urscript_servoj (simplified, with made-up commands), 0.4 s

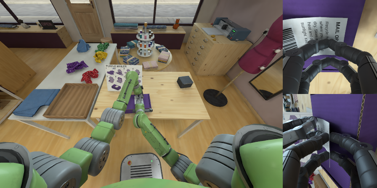R joints -38 -25 33 95 125 70 24, 520 -18 102, 82 0 -57, -57 0 -82, 0, tips 18 -7 146, 18 6 147, -18 5 147, -18 -7 146. L joints -18 26 36 37 51 -115 -122, 600 -34 93, 1 -24 -97, 100 0 1, 0, tips 19 2 145, 18 -7 145, -18 -3 145, -18 6 145. Torso joints 740. Base. Camera 105 -6 780, 61 -4 -79, -7 -100 0
right: servoj([-0.6554, -0.4297, 0.5745, 1.6535, 2.1853, 1.2256, 0.4179])
right: rq_move(255)
right: set_thumb([0.018, -0.007, 0.146])
right: set_index([0.018, 0.006, 0.147])
right: set_middle([-0.018, 0.005, 0.147])
right: set_ring([-0.018, -0.007, 0.146])
left: servoj([-0.3200, 0.4507, 0.6232, 0.6491, 0.8872, -2.0022, -2.1352])
left: rq_move(255)
left: set_thumb([0.019, 0.002, 0.145])
left: set_index([0.018, -0.007, 0.145])
left: set_middle([-0.018, -0.003, 0.145])
left: set_ring([-0.018, 0.006, 0.145])
set_torso([0.740])
set_base([0.000, 0.000, 0.0000])

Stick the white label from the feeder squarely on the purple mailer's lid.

right: servoj([-0.6436, -0.4222, 0.5831, 1.6515, 2.1966, 1.2311, 0.3963])
right: rq_move(250)
right: set_thumb([0.018, -0.010, 0.146])
right: set_index([0.018, 0.009, 0.147])
right: set_middle([-0.018, 0.009, 0.147])
right: set_ring([-0.018, -0.011, 0.146])
left: servoj([-0.3171, 0.4512, 0.6091, 0.6449, 0.8874, -1.9892, -2.1459])
left: rq_move(254)
left: set_thumb([0.019, -0.026, 0.124])
left: set_index([0.018, 0.036, 0.114])
left: set_middle([-0.018, 0.038, 0.113])
left: set_ring([-0.018, -0.035, 0.113])
set_base([0.000, 0.000, 0.0001])
